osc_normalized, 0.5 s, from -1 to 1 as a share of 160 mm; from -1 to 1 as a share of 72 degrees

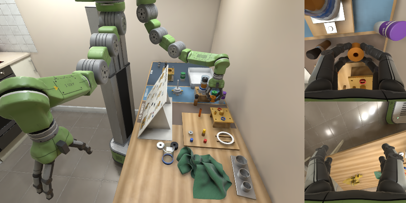R 276 -785 253, 0 0 -100, 0 100 0, 126, tips 18 -74 147, 18 74 147, -18 74 147, -18 -74 147. L 628 36 75, 0 -1 -100, 98 20 0, 19, tips 19 19 146, 18 -16 146, -18 -16 146, -18 18 146. Base. Camera 623 -916 683, -34 73 -59, 91 41 -2

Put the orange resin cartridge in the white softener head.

[-0.002, 0.001, 0.000, 0.000, 0.000, 0.000, -1.00, 0.000, 0.000, 0.000, 0.000, 0.000, 0.000, 0.000, 0.000, 0.000, 0.000, 0.000, 0.000, -0.474, -0.002, 0.453, -0.003, -0.002, -0.017, 0.95, 0.002, -0.016, -0.007, 0.000, 0.026, -0.013, 0.000, 0.033, -0.013, 0.000, -0.031, -0.017, 0.000, 0.000, 0.000]
